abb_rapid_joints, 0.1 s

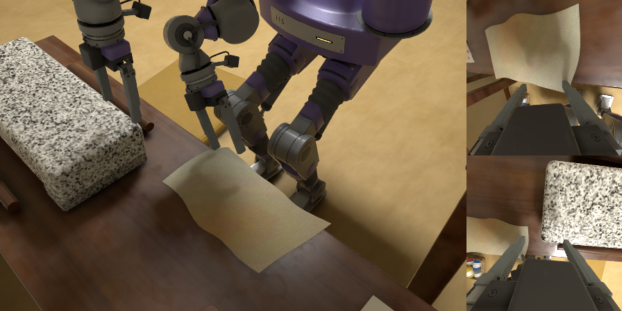R joints -16 35 106 -3 79 16, 533 -9 173, 0 0 -100, 0 -100 0, 80. L joints -21 39 145 -31 90 24, 381 110 47, 0 48 -88, 0 -88 -48, 75. Torso joints 129. Camera 823 565 657, -50 -49 -71, -70 71 0
T_ROB_R: MoveAbsJ [-16.1,35.4,105.8,-3.4,78.5,16.4], vmax, fine, tool0;
T_ROB_R: g_MoveTo 80.0;
T_ROB_L: MoveAbsJ [-21.3,38.5,144.8,-30.9,90.0,24.0], vmax, fine, tool0;
T_ROB_L: g_MoveTo 75.0;
Set_torso [129.4];

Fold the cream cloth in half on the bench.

T_ROB_L: MoveAbsJ [-26.6,43.4,146.5,-37.9,96.7,28.2], vmax, fine, tool0;
